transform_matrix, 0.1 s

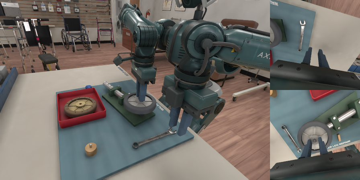R 409 154 107, 0 0 -100, -15 -99 0, 23. L 418 357 135, 0 0 -100, 0 100 0, 22. Base. Camera 649 541 382, -42 -76 -48, -89 46 5
right matrix: 0.988 -0.153 0.005 0.409 -0.153 -0.988 0.001 0.154 0.005 -0.002 -1.000 0.107; gripper: 0.023
left matrix: -1.000 0.000 0.001 0.418 0.000 1.000 -0.001 0.357 -0.001 -0.001 -1.000 0.135; gripper: 0.022
base: 0.000 0.000 0.000

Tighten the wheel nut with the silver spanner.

right matrix: 0.989 -0.145 0.004 0.409 -0.145 -0.989 0.002 0.154 0.004 -0.002 -1.000 0.108
left matrix: -1.000 0.000 0.001 0.418 0.000 1.000 -0.001 0.356 -0.001 -0.001 -1.000 0.134
